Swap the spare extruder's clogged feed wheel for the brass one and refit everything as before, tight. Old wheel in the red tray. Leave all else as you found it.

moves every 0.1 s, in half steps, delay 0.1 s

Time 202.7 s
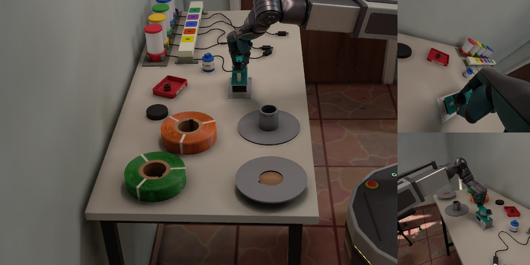C535 R515712639499600499454501589003t513529622i518563623m507532573r492529568l483530558e557667624

R496498501501596497500i498500500m500501503
R498498501501568497500t501500500i499500500r500500501
R500500500499530498500t502501500i500501500
R498500501499490498500t502500500
R499500503499448498500t502496499i499505500
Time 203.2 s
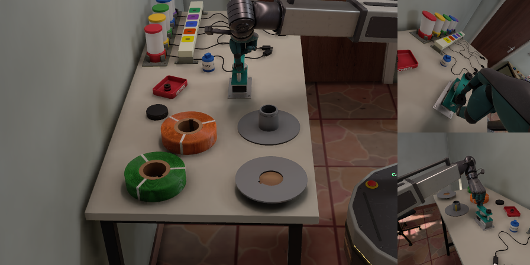C535 R514712639499600500511500599007t512527622i516566623m507533576r492529569l483530559e539666617

R499500503499414498500t502492499i499509500m500501505r500501504l500501506
R498500501500394500500m499502507r500502506l500501507
R498500501501386502500t501497500m499502507r500501503l499501508
R500500500501384502500i500501500m500502504r500501503l499501505
R501500502500384500500m500501503r500501503l499501505
